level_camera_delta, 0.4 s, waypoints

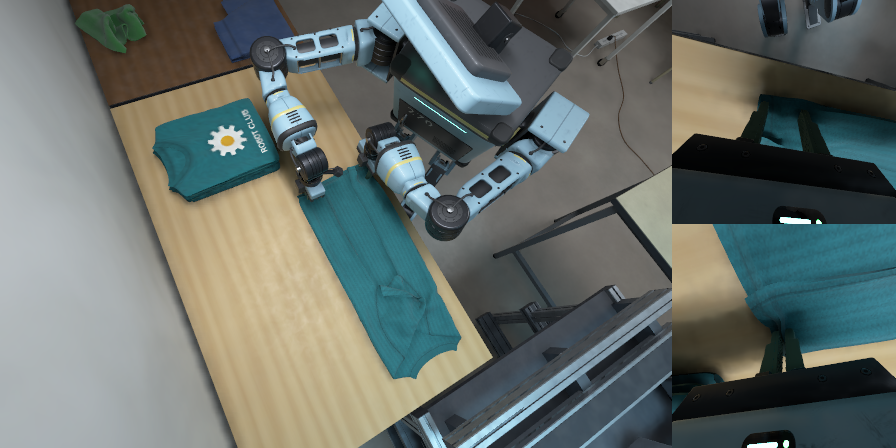R 29 981 442, 0 100 0, 46 0 -89, 6. L 224 988 550, -1 100 1, 46 2 -89, 42. Base. Camera 1005, 11 94 33, 99 -12 0

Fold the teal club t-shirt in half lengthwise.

R500500500500500500501 L500504499500500499494 B500500500
